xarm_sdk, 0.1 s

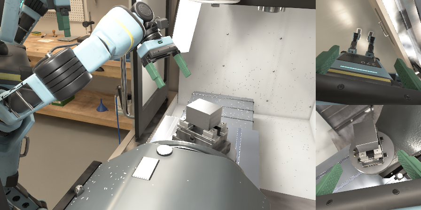R 515 -454 347, 24 -65 -72, -93 -36 1, 110. L 299 -6 415, 0 0 -100, 0 -100 0, 110. Camera 126 -1093 638, 42 79 -45, 89 -46 2
right.set_servo_cartesian([515.0, -453.7, 347.2, 179.3, -44.0, -68.7])
right.set_gripper_position(850)
left.set_servo_cartesian([299.1, -6.1, 415.0, -180.0, 0.0, 0.0])
left.set_gripper_position(850)

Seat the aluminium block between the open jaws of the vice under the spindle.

finish()
